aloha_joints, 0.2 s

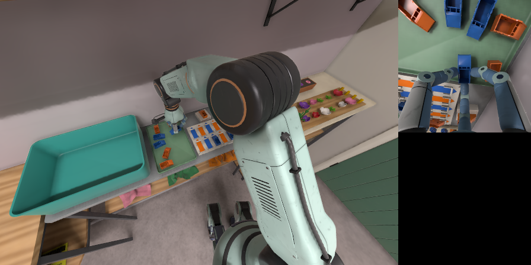R joints -32 31 84 -7 55 33, 460 296 42, 1 0 -100, 100 5 1, 28, tips 0 -22 146, 18 10 145, -20 11 146. Torso joints 174. Camera 50 206 592, 56 -3 -83, -6 -100 0
[-0.561, 0.546, 1.468, -0.125, 0.964, 0.576, 0.19, 0.000, -0.022, 0.146, 0.018, 0.010, 0.145, -0.020, 0.011, 0.146, 0.174]

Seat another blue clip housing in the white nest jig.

[-0.516, 0.494, 1.533, -0.119, 0.948, 0.862, 0.09, 0.000, -0.020, 0.145, 0.015, 0.008, 0.144, -0.017, 0.010, 0.145, 0.174]
